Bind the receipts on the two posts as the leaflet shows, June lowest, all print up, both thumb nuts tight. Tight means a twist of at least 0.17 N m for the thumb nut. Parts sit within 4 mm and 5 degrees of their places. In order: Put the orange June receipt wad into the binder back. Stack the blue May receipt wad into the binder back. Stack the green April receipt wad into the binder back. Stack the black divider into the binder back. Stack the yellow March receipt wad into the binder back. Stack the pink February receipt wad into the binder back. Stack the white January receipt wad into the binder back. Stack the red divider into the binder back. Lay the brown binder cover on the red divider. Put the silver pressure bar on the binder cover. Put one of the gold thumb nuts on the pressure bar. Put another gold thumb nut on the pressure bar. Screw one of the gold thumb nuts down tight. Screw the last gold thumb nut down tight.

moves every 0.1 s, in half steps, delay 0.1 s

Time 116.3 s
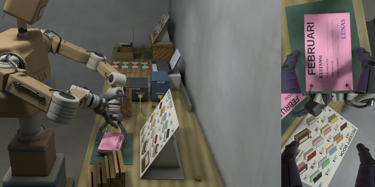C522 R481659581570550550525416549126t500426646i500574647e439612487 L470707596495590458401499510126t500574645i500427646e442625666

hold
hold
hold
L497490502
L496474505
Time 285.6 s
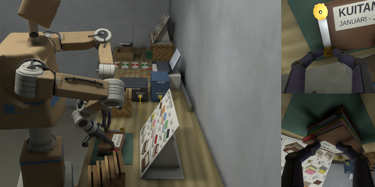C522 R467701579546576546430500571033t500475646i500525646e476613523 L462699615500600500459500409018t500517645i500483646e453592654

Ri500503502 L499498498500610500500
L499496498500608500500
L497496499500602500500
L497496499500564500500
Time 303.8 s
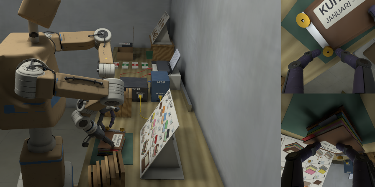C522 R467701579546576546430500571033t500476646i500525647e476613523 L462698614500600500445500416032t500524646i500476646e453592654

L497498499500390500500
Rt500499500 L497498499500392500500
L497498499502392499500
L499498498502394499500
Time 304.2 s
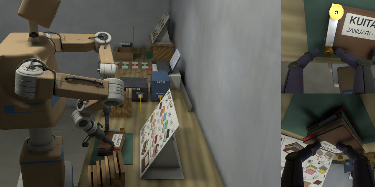C522 R467701579546576546430500571033t500475646i500525647e476613523 L462698615500600500522500402032t500524645i500476646e452597657

L497498499500394500500e497516507
L498498501500394500500
L499498498500394500500
L499498498500392500500
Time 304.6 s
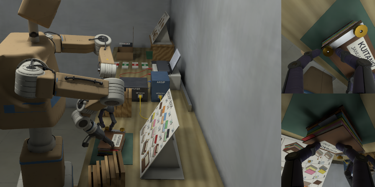C522 R467701579546576546430499571033t500475646i500525646e476613523 L462698615500600500584500445032t500524645i500476646e451600659

L497498499500392500500
L497498499500392500500
L499498498501392502500e503498493
L499498498501394502500
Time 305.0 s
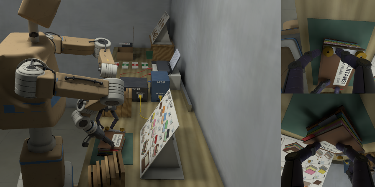C522 R467701579546576546430499571033t500475646i500525646e476613523 L462698615500600499598500520032t500524645i500476646e450605661

L499496498500394500500e500500500
L497496499500394500500e500498500
L497498499500392500500
L497498499500394500500e502496496
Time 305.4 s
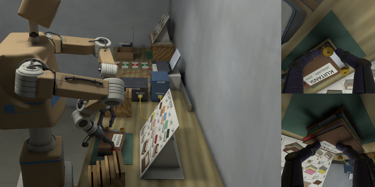C522 R467701579546576546430499571033t500475646i500525646e476613523 L462698614500600500555500584032t500524645i500476646e451604660

L499498498500394500500
L499496498500392500500e500500500
L498498501500394500500e500496500
L498498501500394500500
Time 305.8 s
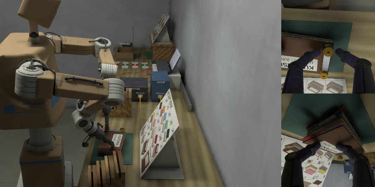C522 R467701579546576546430499571033t500475646i500525646e476613523 L462698614500600500480500598032t500524645i500476646e451605660

L499498498500392500500e500504500
Rt500499501 L499498498500392500500e502494496
Ri500502502 L499496498500394500500
L497496499500392500500
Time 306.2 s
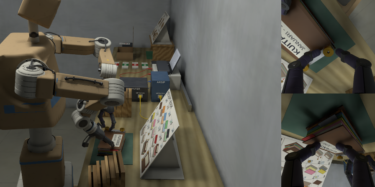C522 R467701579546576546430499571033t500475646i500525647e476613523 L462698615500600500417500555032t500524645i500476646e451604660

L497498499500402500500
Ri500502501 L497500499500438500500
L499498498500476500500
Le502494499
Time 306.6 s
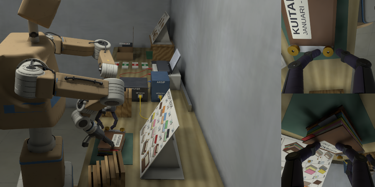C522 R467701579546576546430499571033t500475646i500524647e476613523 L462698615500600500400500501032t500524645i500476646e450607661

Rt500499500
L497498499
Lt500495500i500505500
L497500499500502500500t500499500i500503499
Ri500503501 Lt500491498i500514496
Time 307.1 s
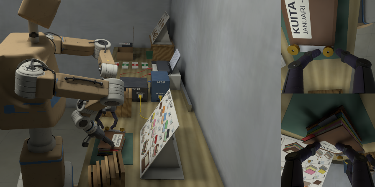C522 R467701580546576546430499571033t500475646i500524647e476613523 L462698615500600500400500501031t500524645i500476646e450607661

L498500501500502500500t500496500i500504500
L500498500500504500500t500497501i500498501
L497498499t500497499i500506498
L497498499500504500500t500488495i500520492
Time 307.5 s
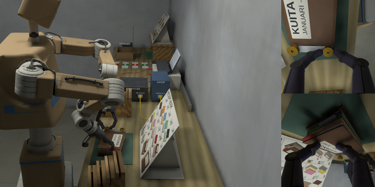C522 R467701579546576546430499571033t500475646i500524647e476613523 L462698615500600500400500504023t500520646i500480646e450607661

L499498498500504500500t500480490i500531485
L499498498500514500500t500480491i500531485
L499498498500548500500t500479491i500531485
L499496498500586500500
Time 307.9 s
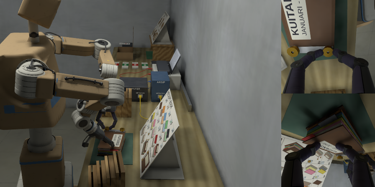C522 R467701579546576546430499571033t500475646i500524647e476613523 L462699615500600500400500509018t500518645i500483645e450607661

L497496499502604499500e504480495
L497498499500608500500
Ri500503501 L497498499500610500500e504476495
Rt500499500 L497496499500610500500
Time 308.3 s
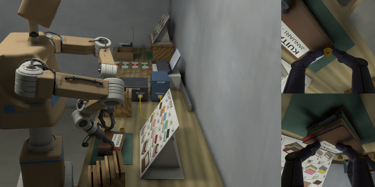C522 R467701579546576546430499571033t500475646i500524647e476612523 L462699615500600500428500570017t500517645i500483645e451604659

L499496498500608500500
L499498498500610500500
L499498498500608500500e503474491
L497496499500610500500
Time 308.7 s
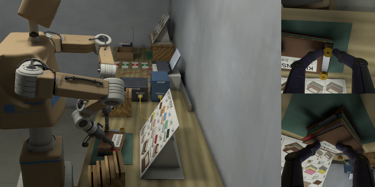C522 R467701580546576546430499571033t500475646i500524646e476613523 L462699615500600500510500600017t500517645i500483645e452598657

L497496499500608500500
L497498499500608500500
Ri500503501 L499498498500610500500
L499498498500608500500
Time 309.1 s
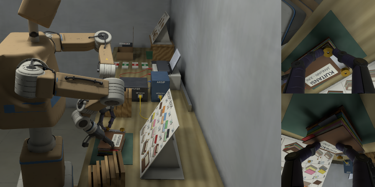C522 R467701580546576546430499571033t500475646i500525646e476612523 L462699615500600500572500570017t500517645i500483645e452595656

L499496498500608500500e501494494
L497496499500608500500
L497498499499610498500e500498500
L497498499499608498500
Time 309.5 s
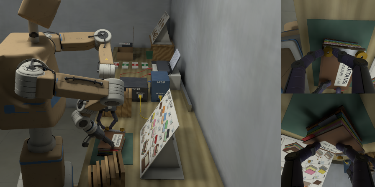C522 R467701579546576546430499571033t500475646i500525646e476613523 L462699615500600500600500498017t500517645i500483645e453593654

Rt500499501 L497498499500608500500e501504502
L499498498500610500500
L499498498500610500500e502504503
L497496499500610500500
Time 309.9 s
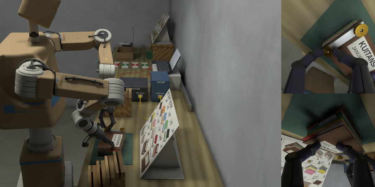C522 R467701579546576546430500571033t500475646i500525646e476613523 L462699615500600500569500428017t500517645i500484645e453592654

L497496499500608500500e501506504
L499498498499610498500
Rt500498501 L500498500499612498500e500498500
Ri500502501 L497496499500610500500e500504500
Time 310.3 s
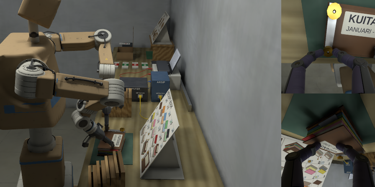C522 R467701579546576546430500571033t500476646i500525646e476613523 L462699615500600500487500401017t500517645i500484645e453592654

L499496498500608500500
L499498498500608500500
L499498498500610500500
L497498499500604500500
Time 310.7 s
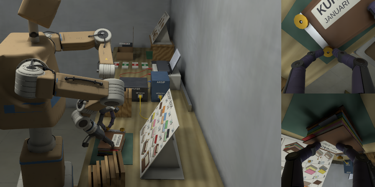C522 R467701579546576545430500571033t500476646i500525646e476613523 L462699615500600500427500432017t500517645i500484645e453592653

Rt500497501 L497496499500566500500
Ri500501502
hold
hold
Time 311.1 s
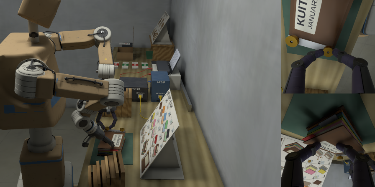C522 R467701579546576546430500571033t500476646i500525647e476613523 L462699615500600500403500475017t500517645i500483645e453589651

Ri500502501 L499498498500498500500t500485493i500523489
L499498498500494500500t500495498i500508497
L497496499500484500500t500501500i500499500
Rt500498500 L497496499500468500500t500503500i500497500
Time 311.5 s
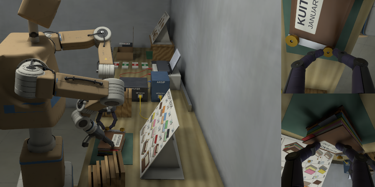C522 R467701579546576546430500571033t500475646i500524647e476613523 L462699615500600500404500471018t500518645i500483645e453589651

L499496498500438500500t500504500i500496500
L500496500500410500500
L498498501500398500500
L497498499502396499500t500502500i500498500
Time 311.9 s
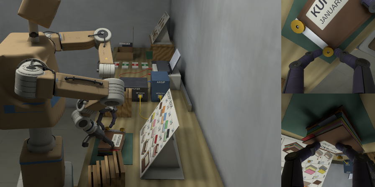C522 R467701580546576546430500571033t500475646i500524647e476613523 L462699615499600500437499422027t500522645i500479646e453593654

L499498498502398499500t500502501i500498501e497514509
Ri500503501 L497498499500398500500t500502501i500498501
L499498498500396500500t500502501i500498501
L497498499500396500500
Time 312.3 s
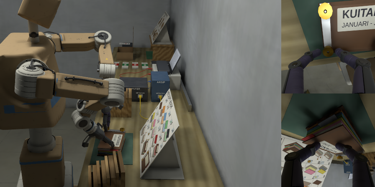C522 R467701580546576546430499571033t500475646i500524647e476613523 L462699615500600500498500400031t500524646i500477646e452595656

Ri500503500 L499498498502398499500
L497498499502396499500
L499498498500396500500
Rt500498501 L499498498500398500500
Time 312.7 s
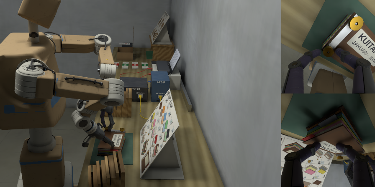C522 R467701579546576546430500571033t500475646i500525646e476613523 L462699615500600500574500433032t500525646i500476647e451601659

L499498498500398500500e498512504
Ri500502501 L497498499500402500500
L499496498500438500500
hold
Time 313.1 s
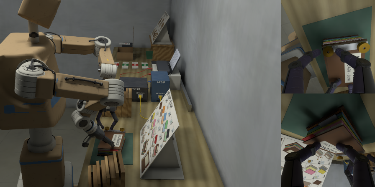C522 R467701579546576545430500571033t500475646i500525646e476613523 L462699615500600499599500487032t500525646i500476647e451603660

hold
Rt500498502 L497498499
hold
Ri500502502
Rt500497501i500501501 Lt500495500i500505500
Ri500501501 L499500498
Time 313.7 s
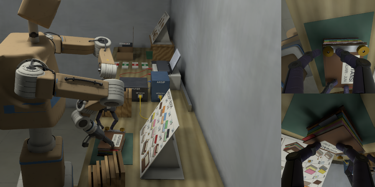C522 R467701579546576545430500571033t500476647i500525647e476613523 L462698615500600500600500491032t500525646i500476647e451604660

L499500498500502500500t500495500i500505500
Rt500497501 Lt500495500i500505500
L499498498500504500500t500499500i500505500
Lt500495498i500507498
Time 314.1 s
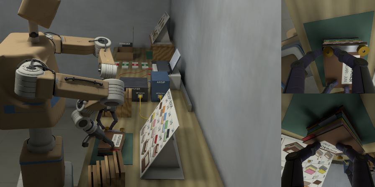C522 R467701579546576545430500571033t500475646i500525647e476613523 L462699615500600500599500489022t500519647i500481647e451604660

Ri500501501 L497498499500504500500t500487495i500519492
L497498499500506500500t500478490i500530484
Rt500497500 L497498499502530499500t500476489i500533482
L499498498502570499500
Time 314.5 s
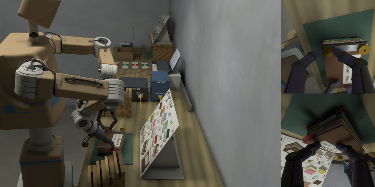C522 R467701579546576546430500571033t500475646i500524647e476613523 L462699615500600500598500480019t500518646i500483646e451603659

Rt500497500 L499496498500598500500t500476489
L499496498500608500500
L497496499500588500500
L497496499500546500500
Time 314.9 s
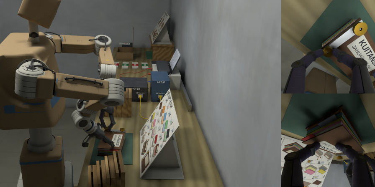C522 R467701580546576546430500571033t500474646i500524647e476613523 L462699614500600500567500426017t500517645i500483646e451601658

Ri500502501
Rt500498501
Ri500503501
L497496499500518500500
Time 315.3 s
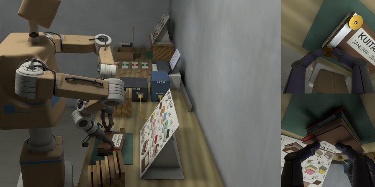C522 R467701580546576546430500571033t500474646i500524647e476613523 L462699615500600500558500419017t500517645i500483646e452600658

Rt500498501 L497496499500548500500
L497496499500552500500
Rt500498501 L497496499500530500500
hold
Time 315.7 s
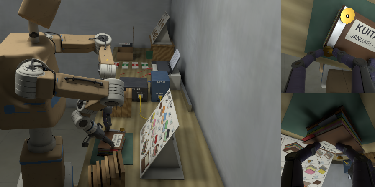C522 R467701579546576546430500571033t500475646i500524647e476613523 L462699615500600500534500406017t500517645i500483646e452599658

Rt500498501
hold
Ri500502500 L500496500500514500500t500472484i500540475e501488497
L500496500500538500500t500470483i500542473
L499496498500542500500
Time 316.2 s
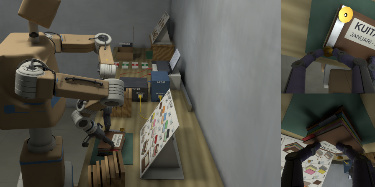C522 R467701579546576546430500571033t500475646i500525647e476613523 L462699615500600500526500404016t500517645i500484646e452597657

L497496499500524500500t500470483
hold
hold
Ri500501501 L499496498500526500500
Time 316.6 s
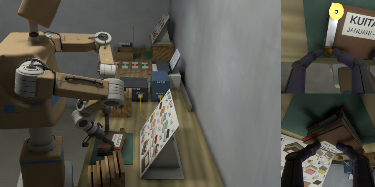C522 R467701579546576545430500571033t500475646i500525646e476613523 L462699615500600500511500401016t500516645i500484646e452597656

L499496498500548500500
L499496498499536498500
L497496499499514498500
Ri500501501
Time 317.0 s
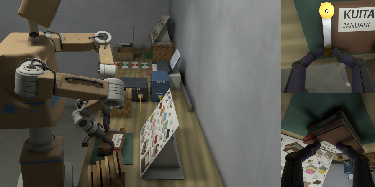C522 R467701579546576545430500571033t500475646i500525646e476613523 L462699614500600500490500401016t500516645i500483646e452596656

hold
L499496498500506500500
L499496498500526500500
Rt500498500 L499496498500544500500
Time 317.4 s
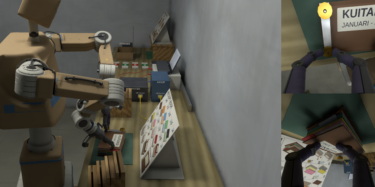C522 R467701579546576545430500571033t500475646i500525647e476613523 L462699615500600500485500401016t500516645i500484646e452596656

L499496498500534500500
L499496498500516500500
Ri500501501
hold
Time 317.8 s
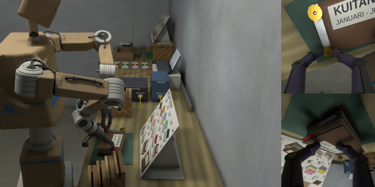C522 R467701580546576546430500571033t500475646i500524647e476613523 L462699615500600500466500406016t500516645i500484646e452594655

L497496499500504500500
L497496499500526500500
L499496498500544500500
L499496498500534500500
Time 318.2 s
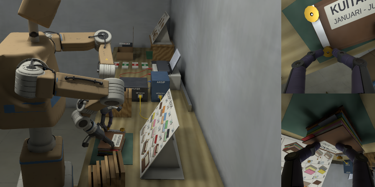C522 R467701580546576546430500571033t500475646i500524647e476613523 L462699615500600500451500413016t500516645i500484646e453594654

Rt500499501 L499496498500514500500
hold
Ri500502501
L499496498500504500500
L497496499500526500500
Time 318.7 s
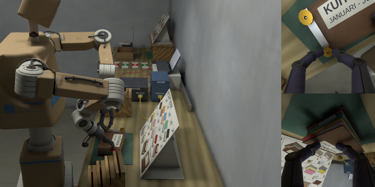C522 R467701579546576546430500571033t500475646i500524647e476613523 L462699615500600500446500416016t500516645i500484646e453593654

L497496499500546500500
L499496498500536500500
hold
hold
